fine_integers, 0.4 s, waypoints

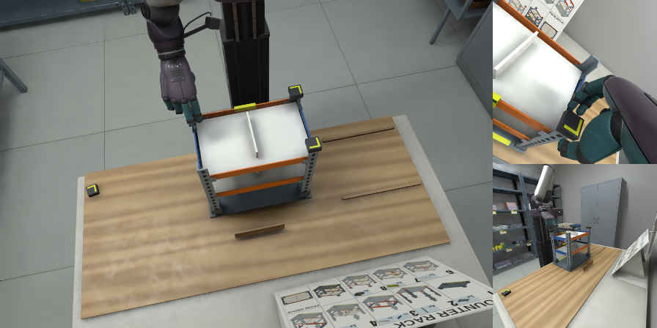R 382 -201 292, 1 0 -100, 100 2 1, 42, tips 15 18 125, 24 75 125, 6 75 125, -10 40 62, -21 39 57. Base. Camera 932 -136 992, -47 4 -88, 19 98 -5
38200,-20127,29177,21992,22366,96,4247,1516,1795,12460,2415,7542,12504,632,7542,12523,-991,4042,6162,-2140,3944,5723,0,0,0

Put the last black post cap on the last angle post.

38255,-21974,32798,22746,21610,75,4270,1527,1701,12470,2410,7537,12502,633,7533,12527,-992,4062,6496,-2133,3943,5859,-9,6,-1
